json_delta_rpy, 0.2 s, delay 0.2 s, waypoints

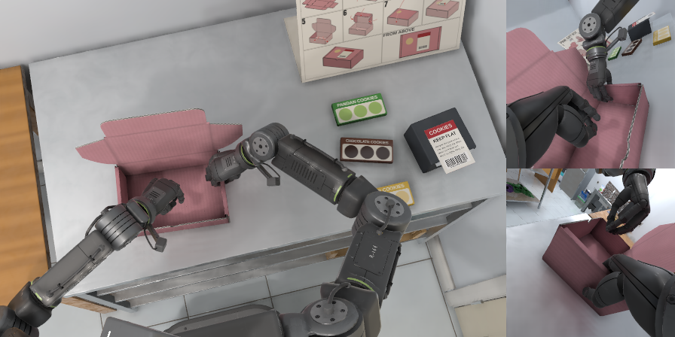R 473 -112 32, 0 8 -100, -2 100 8, 3, tips 14 37 102, 16 53 105, 3 52 104, -10 52 101, -23 51 91. L 433 2 104, 4 -20 -98, -73 66 -16, 0, tips 9 -31 100, 20 -43 106, 3 -41 105, -10 -42 102, -23 -43 92. Base. Camera 83 -88 1402, 28 -7 -96, -23 -97 0

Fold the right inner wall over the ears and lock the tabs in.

{"right": {"position": {"x": -0.2, "y": -0.4, "z": -0.1}, "rotation": {"roll": 0.0, "pitch": -0.1, "yaw": -0.1}, "grip": 0.00, "thumb": {"thumb_x": 4.1, "thumb_y": 29.1, "thumb_z": -18.4}, "index": {"index_x": 1.1, "index_y": -17.2, "index_z": -6.9}, "middle": {"middle_x": 0.4, "middle_y": -7.0, "middle_z": -2.9}, "ring": {"ring_x": 0.2, "ring_y": -2.1, "ring_z": -0.7}, "little": {"little_x": 1.0, "little_y": 0.1, "little_z": 0.0}}, "left": {"position": {"x": -16.5, "y": -25.5, "z": 14.5}, "rotation": {"roll": -8.6, "pitch": 1.1, "yaw": 14.7}, "grip": 0.04, "thumb": {"thumb_x": -0.6, "thumb_y": 5.1, "thumb_z": 1.9}, "index": {"index_x": -0.6, "index_y": 0.4, "index_z": 0.0}, "middle": {"middle_x": -0.9, "middle_y": -0.6, "middle_z": 0.8}, "little": {"little_x": 0.1, "little_y": 0.0, "little_z": 0.0}}, "base": {"forward": 0.2, "left": 0.6, "turn_left": 0.0}}
